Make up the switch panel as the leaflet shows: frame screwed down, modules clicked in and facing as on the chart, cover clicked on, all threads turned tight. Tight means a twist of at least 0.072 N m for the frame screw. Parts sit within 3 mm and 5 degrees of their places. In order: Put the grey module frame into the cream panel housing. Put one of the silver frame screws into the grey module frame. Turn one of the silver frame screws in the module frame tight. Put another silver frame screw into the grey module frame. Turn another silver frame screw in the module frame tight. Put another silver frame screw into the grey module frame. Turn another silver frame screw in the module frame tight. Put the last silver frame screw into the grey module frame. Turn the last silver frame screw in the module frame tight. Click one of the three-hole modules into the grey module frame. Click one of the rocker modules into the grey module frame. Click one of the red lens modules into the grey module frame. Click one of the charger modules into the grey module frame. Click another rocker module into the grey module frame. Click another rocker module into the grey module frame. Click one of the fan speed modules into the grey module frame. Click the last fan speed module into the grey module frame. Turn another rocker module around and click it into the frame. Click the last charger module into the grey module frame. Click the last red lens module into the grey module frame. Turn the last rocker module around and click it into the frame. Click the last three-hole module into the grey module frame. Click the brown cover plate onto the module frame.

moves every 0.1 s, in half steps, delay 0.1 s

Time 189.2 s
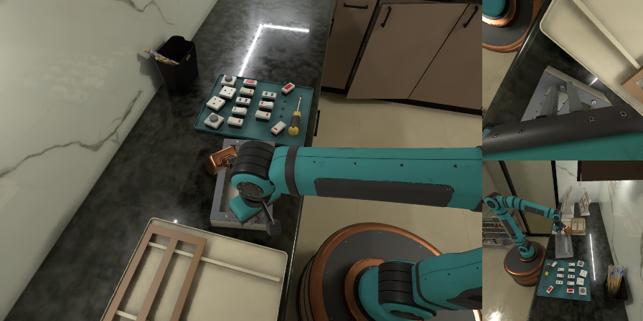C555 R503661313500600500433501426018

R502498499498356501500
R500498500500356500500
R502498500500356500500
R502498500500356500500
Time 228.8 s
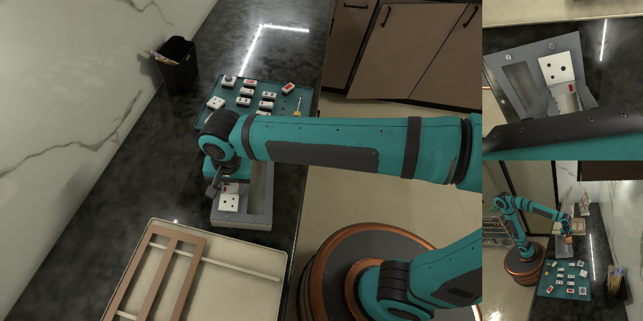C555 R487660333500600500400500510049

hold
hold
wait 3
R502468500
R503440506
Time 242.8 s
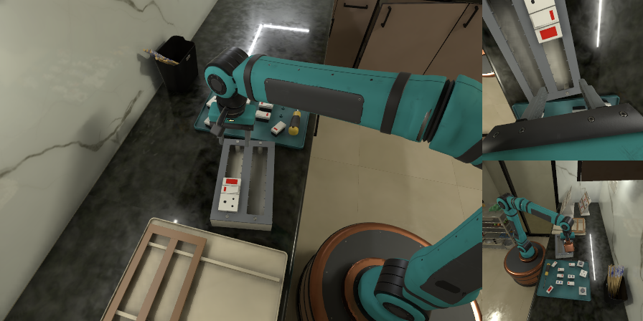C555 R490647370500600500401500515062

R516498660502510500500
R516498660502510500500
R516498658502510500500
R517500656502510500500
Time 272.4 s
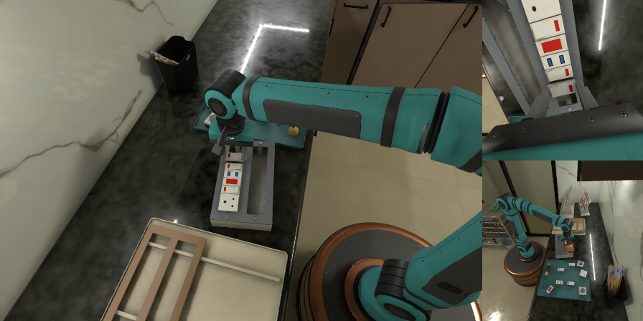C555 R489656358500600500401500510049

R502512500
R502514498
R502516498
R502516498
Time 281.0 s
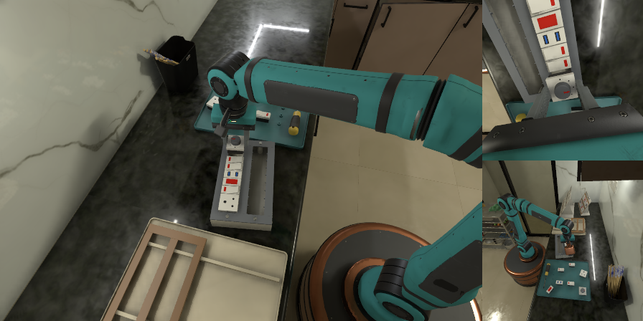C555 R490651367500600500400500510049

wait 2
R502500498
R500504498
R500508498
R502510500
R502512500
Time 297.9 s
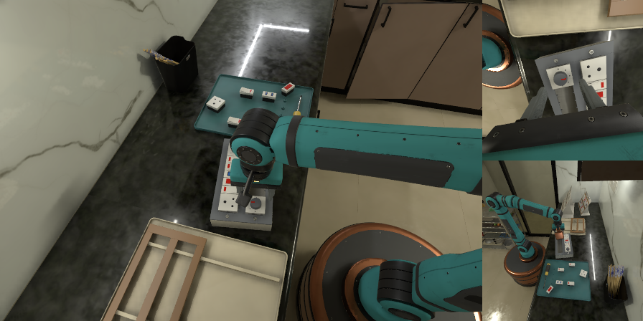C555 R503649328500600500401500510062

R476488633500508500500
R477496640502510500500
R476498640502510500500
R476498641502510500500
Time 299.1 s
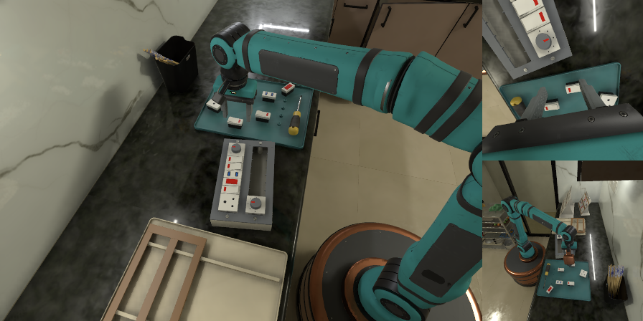C555 R490648394500600500403500525062

R493542550
R497540526502500501500
R500528508
hold
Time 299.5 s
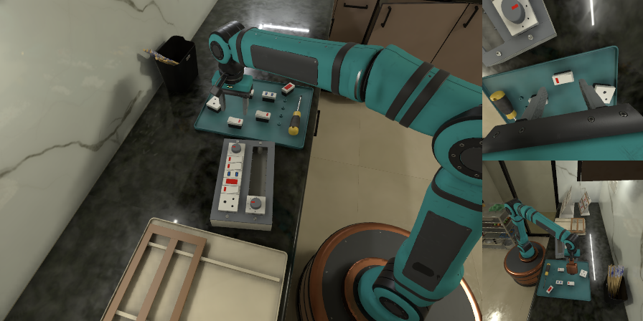C555 R489655403500600499404500527062

hold
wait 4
R503496497
hold
hold
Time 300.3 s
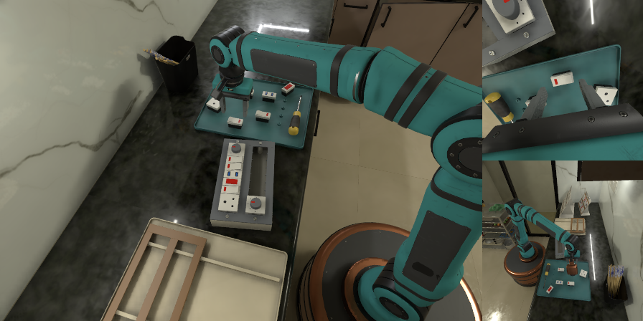C555 R489656403500600500404500526062

R501496498
hold
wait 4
R501512498
R501526498
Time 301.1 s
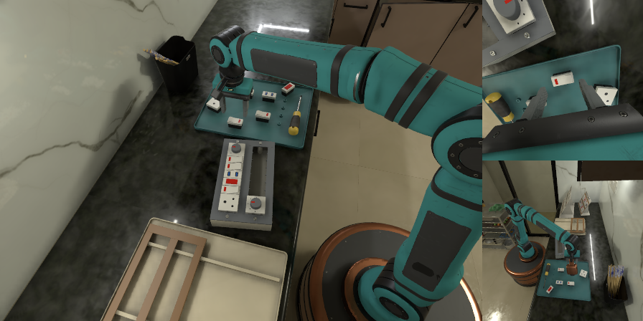C555 R489656403500600500404500526062

R501542498
R502546499
R502542499
R502534499
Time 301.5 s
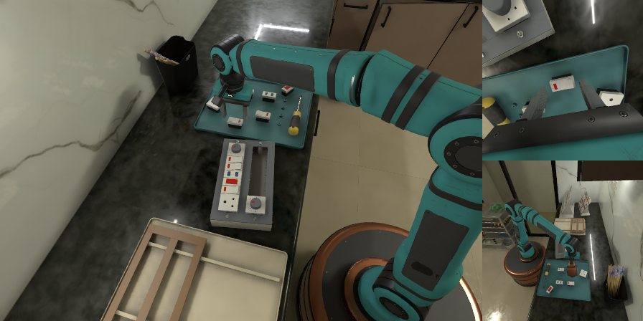C555 R489664403500600500404500526062

hold
R501508498
hold
R501498498500500500460
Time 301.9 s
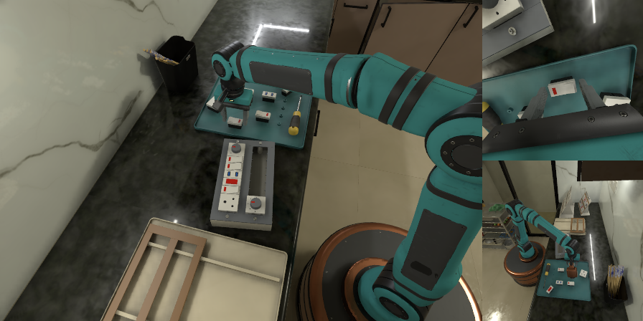C555 R489666403500600500404500526062

R502498499500500500460
R502498499500500500460
R502498499500500500490
R501498498500500500490
R501496498500500500490
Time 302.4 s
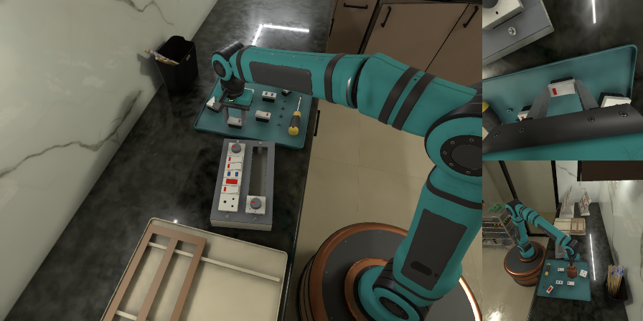C555 R489666403500600500404500526049

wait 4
R501470498
R503440495500496500500
R504406484500482500500
R509392471500462500500
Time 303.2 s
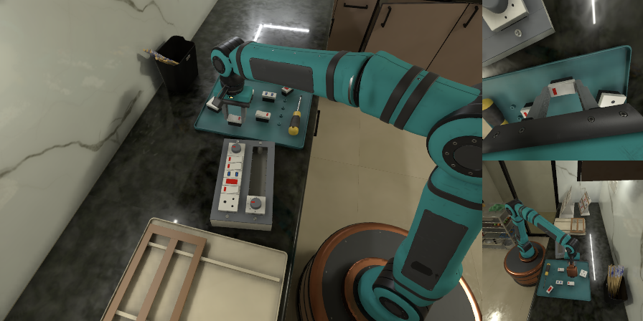C555 R489660402500600500403500524049

R511406454500438500500
R516430442500418500500
R516458434500408500500
R516474432500404500500
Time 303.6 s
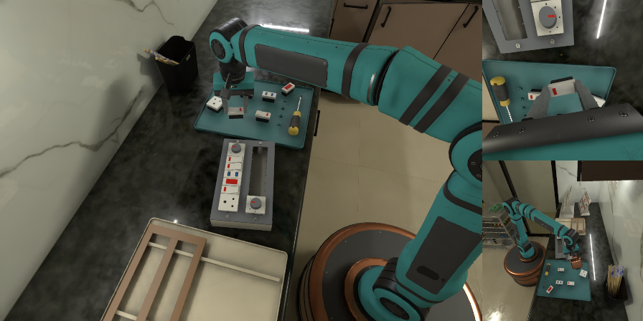C555 R491647394500600500401500484049

R517488432500404502500
R516492434499402502500
R518496433499402502500
R516496432500402500500
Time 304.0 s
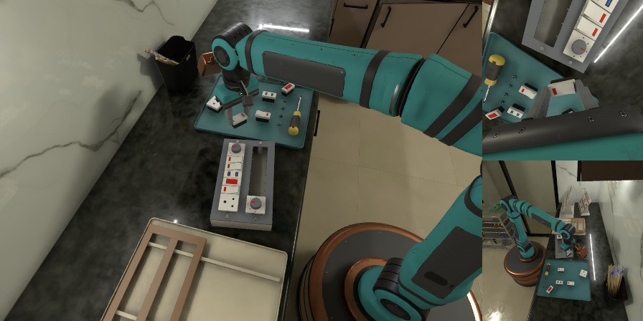C555 R493646383500600501425500434049

R517498432500402500500
R516496433500402500500
R516498433497402499500
R517496432497404499500
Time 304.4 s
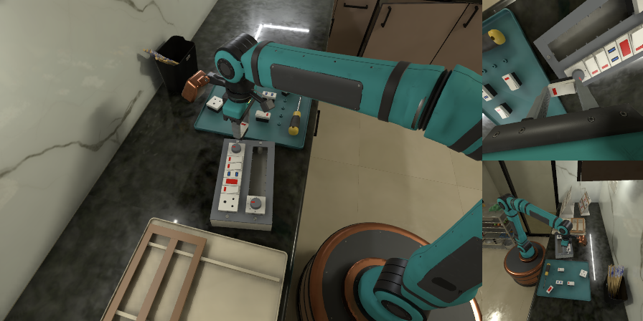C555 R495646373500600501471501404049

R517498432498404501500
R516496433500404500500
R516496434500402500500
R516496433498402500500
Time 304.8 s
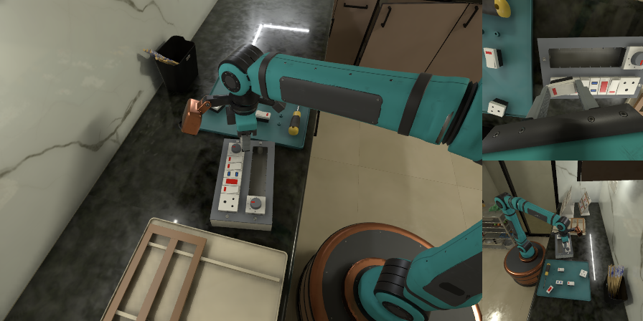C555 R498646362500600501525501403049

R518498432498402499500
R517498433498402499500
R516498433500402500500
R517498431500404500500
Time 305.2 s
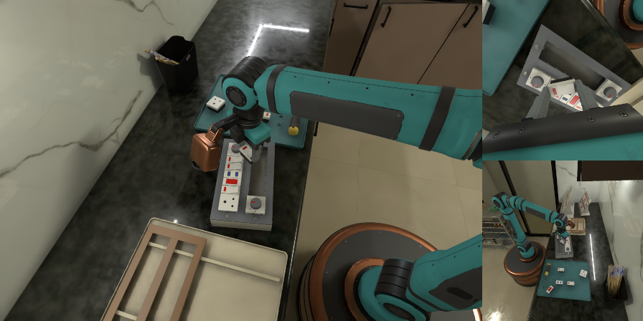C555 R500646352500600501573500431049

R519498424499404499500
R520500417499408498500
R521506415497424499500
R519512418498446501500
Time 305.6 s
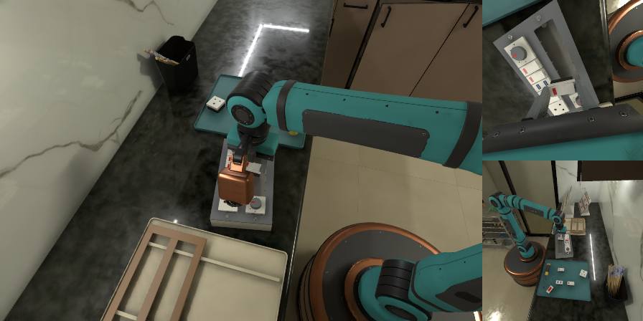C555 R503646339500600501597500477049

R516522439498470500500
R510526462
R506522483
hold
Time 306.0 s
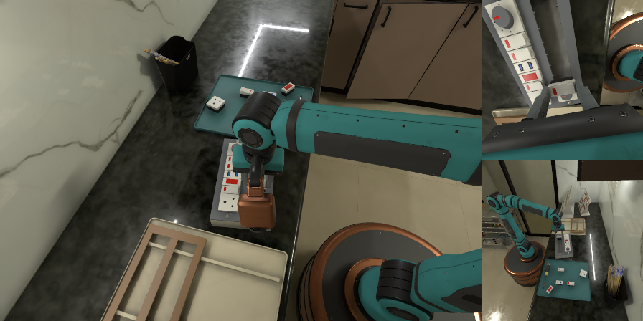C555 R505650331500600500599500490049

hold
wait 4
R502500500
R502504500
R502510500
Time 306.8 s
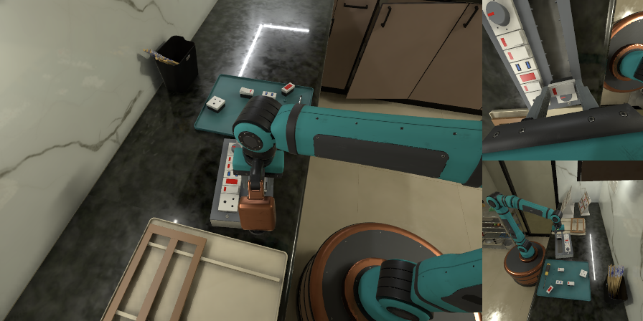C555 R505651331500600500599500490049

R500512500
R502514500
R502514500
R502514500
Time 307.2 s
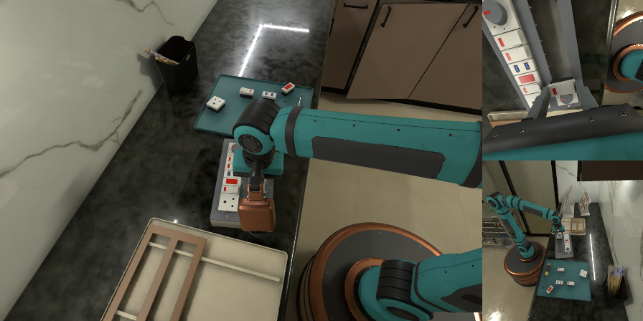C555 R505653331500600500599500490049

R502514500
R500512500
R502512500
R502512500
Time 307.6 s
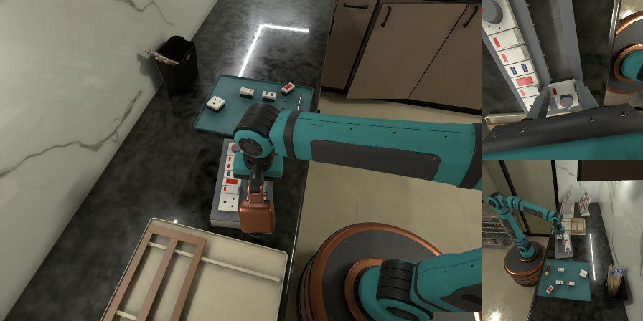C555 R505656331500600500599500490049

R502514500
R502514500
R502516498
R502518498
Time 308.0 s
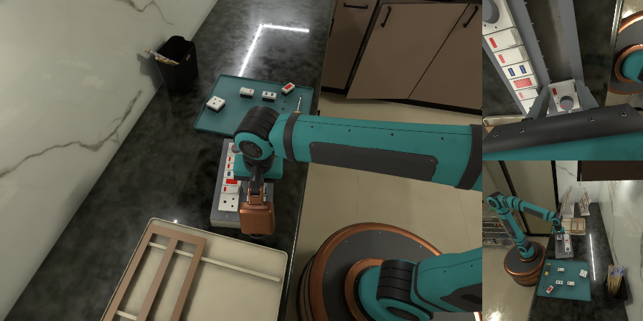C555 R505658331500600500599500490049

R502516498
R502516498
R502520498
R502522498
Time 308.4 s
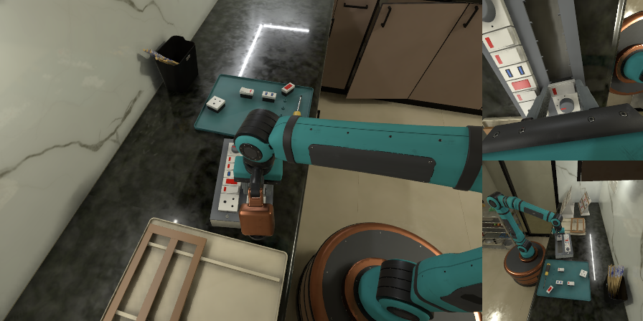C555 R505660331500600500599500490049

R502524498
R502522498
R502498500500500500500
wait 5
R502498498500500500513
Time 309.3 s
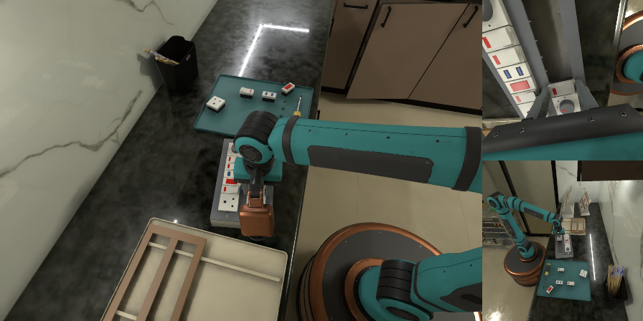C555 R505660331500600500599500490049

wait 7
R502498500
hold
hold
R502472502
R501444508
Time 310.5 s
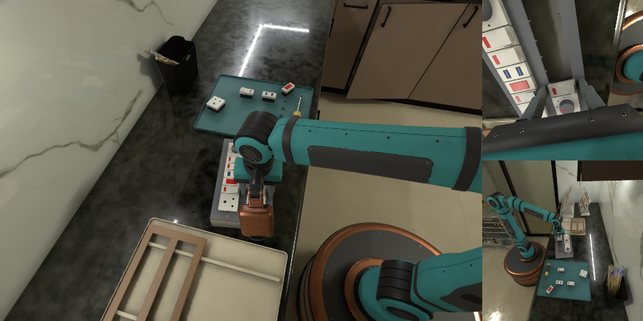C555 R505660331500600500599500490062

R504424534
R509426563500502500500
R512446597500504500500
R514468619500508500500
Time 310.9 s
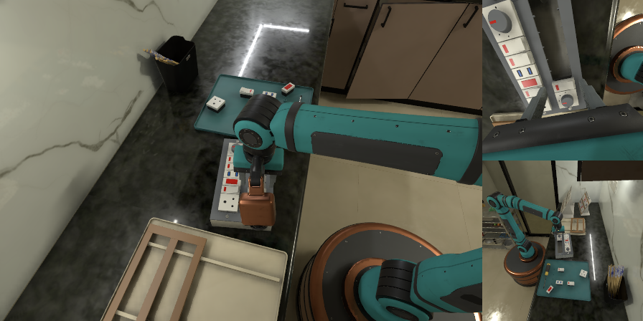C555 R505650337500600500599500489062

R514486631500510500500
R516494635502510500500
R516498637502510500500
R516498637502510500500
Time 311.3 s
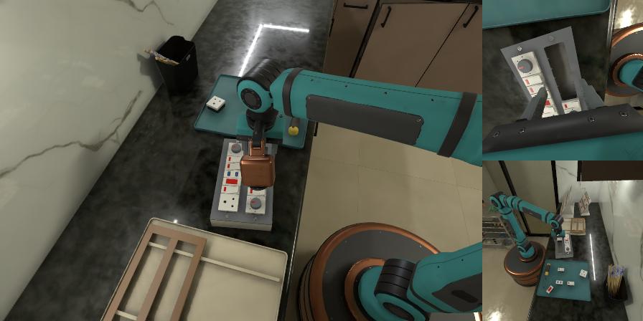C555 R507647358499600499599500485062

R516498637502510500500
R516498637502510500500
R516498637502510500500
R517500635502510500500
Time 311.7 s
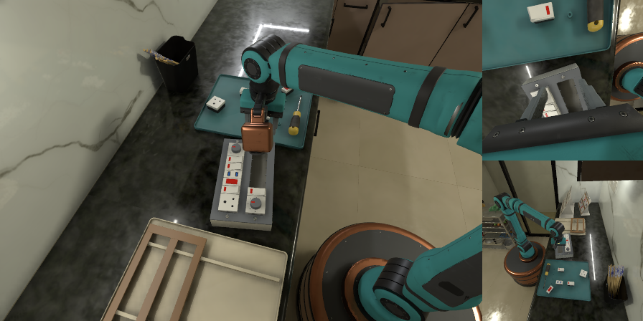C555 R509647380499600499598501479062

R517504632502510500500
R514512622
R513526602502506500500
R510538578
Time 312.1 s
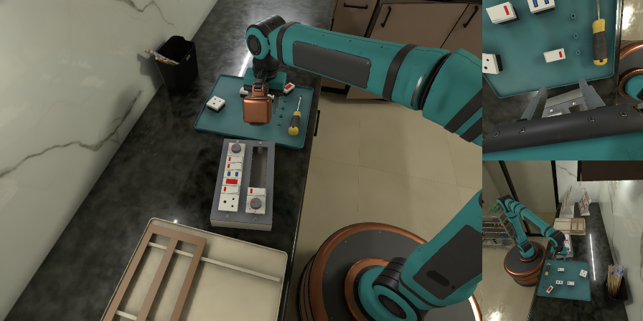C555 R512648402499600499597500474062

R507542548
R504540524
R502526508502500499500
hold
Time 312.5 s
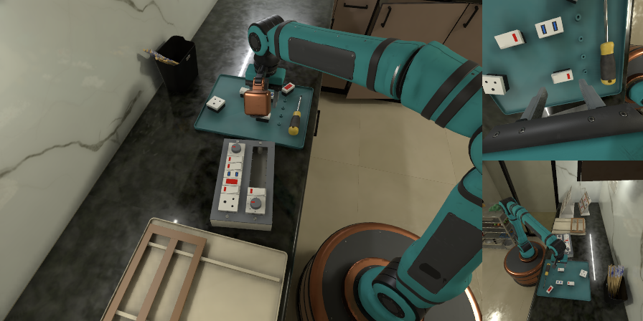C555 R513655410500600499596500473062

R501502498
hold
R501498498
hold
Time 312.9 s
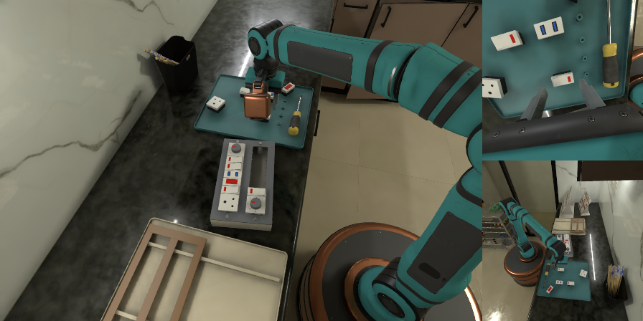C555 R513656410500600500596500473062

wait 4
R501512498
R501526498
R501542498
R501546498
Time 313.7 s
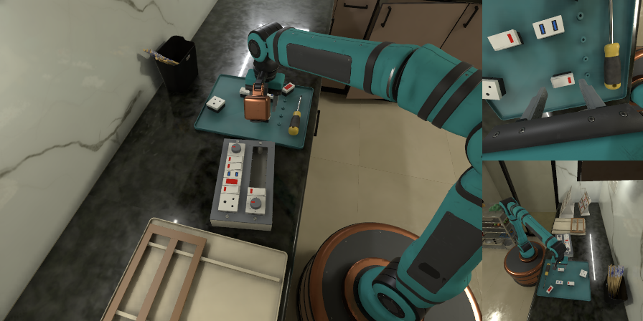C555 R513660410500600500596500473062

R501540498
R501532498
hold
R501508498
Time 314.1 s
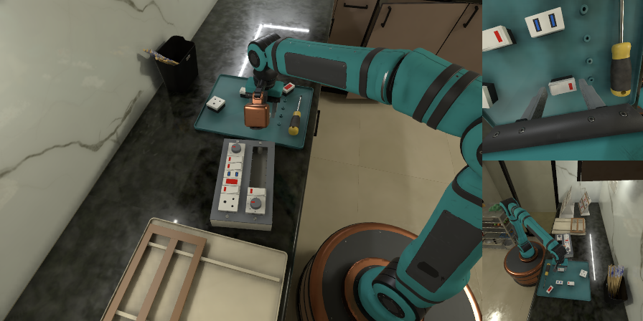C555 R512666410500600500596500473062

hold
R502498499500498500460
R502498499500498500460
R502498499500500500460
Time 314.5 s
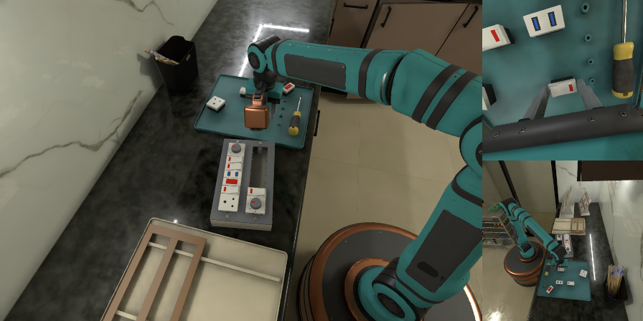C555 R512667410500600500597500474049

R501496498500500500490
R501496498500500500490
R501496498500500500490
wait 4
R501466498
R503434495500504500500
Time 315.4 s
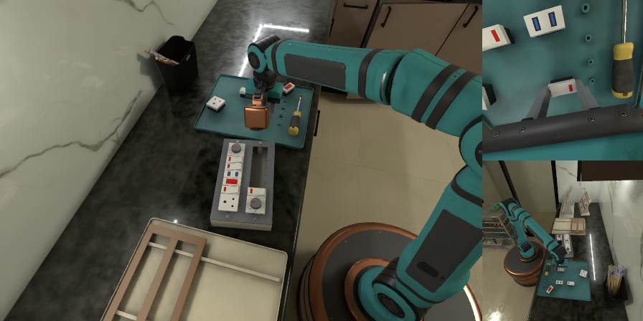C555 R512666410500600500596500474049

R501400481500522500500
R500390461500544500500
R495406443502570499500
R494434429500588500500
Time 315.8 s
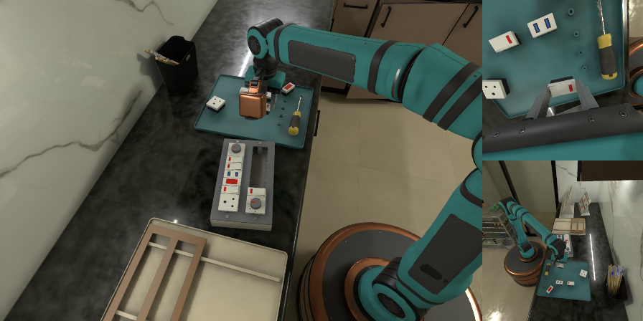C555 R512650405500600500589500455049

R495464422500600500500
R494482420500604500500
R494490419501604501500
R493494420502604501500
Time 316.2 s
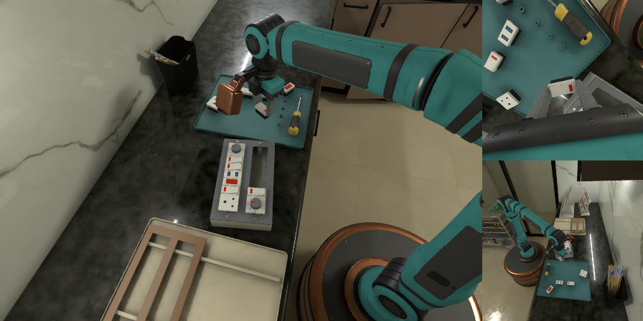C555 R511646393501600500551500414049

R494496420501604503500
R494498420499604502500
R495498420500604502500
R495498419500604500500
